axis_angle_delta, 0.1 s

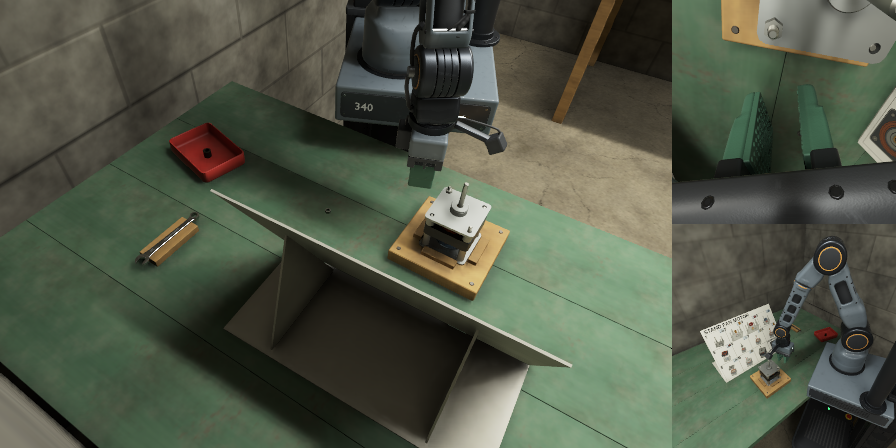R 353 68 927, 0 0 -100, 100 -4 0, 22. Base. Camera 967 16 1465, -66 -10 -74, -16 99 1

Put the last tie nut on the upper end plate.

position: -0.6 -4.9 -2.3; rotation: -0.02 0.00 1.00 21.8; gripper: 3.0
base: 0.0 0.0 0.0
